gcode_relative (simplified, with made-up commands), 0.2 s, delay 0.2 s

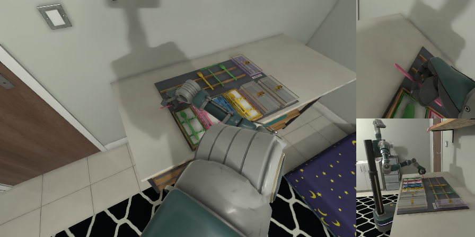R 400 -463 59, 5 -2 -100, 91 -42 5, 0, tips 18 36 106, 19 56 107, 6 44 68, -10 41 60, -21 40 55. Base. Head -56 55. Camera 92 -65 656, 32 -47 -82, -83 -56 0

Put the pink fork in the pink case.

G91 G1 X-21.0 Y-6.0 Z2.3 A-0.3 B-0.2 C7.7 S0.1
